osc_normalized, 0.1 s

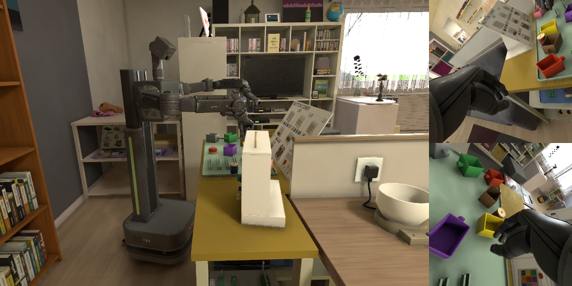R 595 -190 881, 7 -6 -100, 31 95 -4, 11, tips 13 28 105, 20 51 105, 5 51 106, -8 33 56, -18 33 50. L 582 278 952, 11 -9 -99, -76 64 -14, 6, tips 12 -31 104, 20 -48 105, 5 -49 105, -8 -34 55, -18 -33 50. Base. Camera 752 -1413 1200, -24 93 -27, 97 24 -2

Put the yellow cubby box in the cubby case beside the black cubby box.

[0.020, 0.126, -0.033, -0.047, 0.034, 0.166, 0.73, 0.000, 0.000, 0.000, 0.000, 0.000, 0.000, 0.000, 0.000, 0.000, 0.000, 0.000, 0.000, 0.000, 0.000, 0.000, 0.000, 0.003, -0.001, 0.000, 0.000, 0.000, 0.87, 0.000, 0.000, 0.000, 0.000, 0.000, 0.000, 0.000, 0.000, 0.000, 0.000, 0.000, 0.000, 0.000, 0.000, 0.000, 0.000, 0.000, 0.000]
